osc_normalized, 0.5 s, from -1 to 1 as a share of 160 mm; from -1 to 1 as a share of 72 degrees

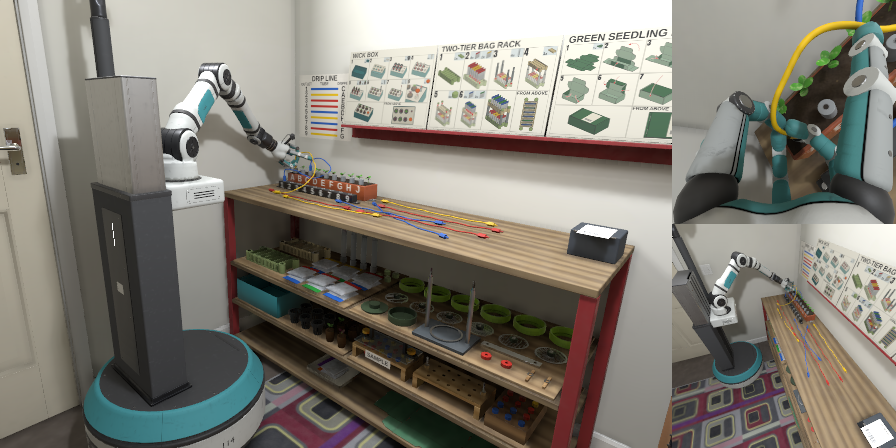R 804 241 897, 81 -22 -54, -52 15 -84, 4, tips 0 -10 130, 101 -33 139, 10 1 126, -9 2 126, -100 -32 139. Base. Camera -622 -1312 1173, 71 65 -27, 68 -74 2

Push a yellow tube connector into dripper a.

[0.002, 0.000, -0.009, 0.000, 0.000, 0.000, 0.81, 0.000, -0.027, 0.021, 0.108, -0.034, -0.090, 0.034, 0.017, 0.029, -0.034, 0.018, 0.023, -0.095, -0.030, -0.067, 0.000, 0.000, 0.000]
